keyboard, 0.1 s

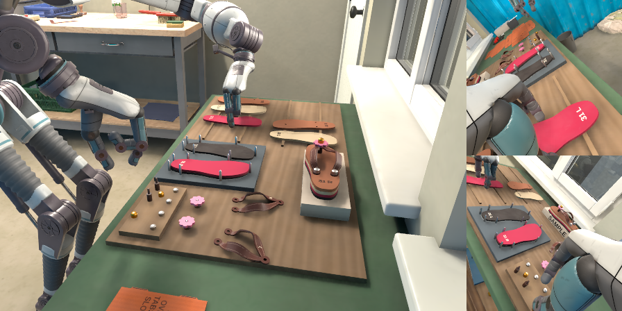R -211 328 607, 0 100 0, 95 0 32, 12, tips 22 35 153, 23 81 155, 8 55 93. L 2 432 1075, 0 100 -2, 16 2 99, 37, tips 21 -18 153, 22 -98 154, 9 -54 93. Base. Camera 464, 0 47 88, 100 0 0

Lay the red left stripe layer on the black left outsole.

-
